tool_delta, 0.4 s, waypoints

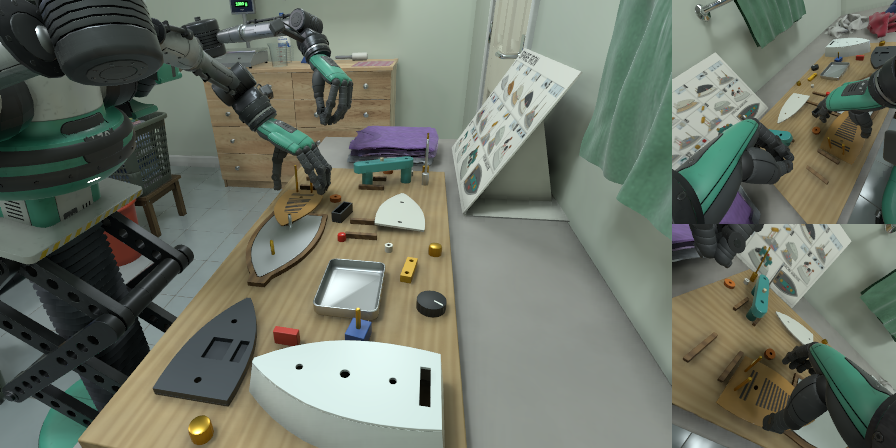R -85 301 720, 0 100 -7, 98 -2 -22, 81, tips 15 -1 125, 21 95 126, 4 95 125, -12 96 122, -28 96 106. L -33 207 871, -17 97 -19, -75 -1 66, 0, tips 15 -43 124, 21 -52 126, 4 -53 125, -13 -51 121, -28 -53 109. Base. Camera 364, -2 48 88, 100 4 0

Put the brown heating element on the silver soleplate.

R505495526501501494499t500500499i500500500m500499500r500500500l500500500 L500500500t501496499i500504499m500500500r500500500l500500500 B500500500
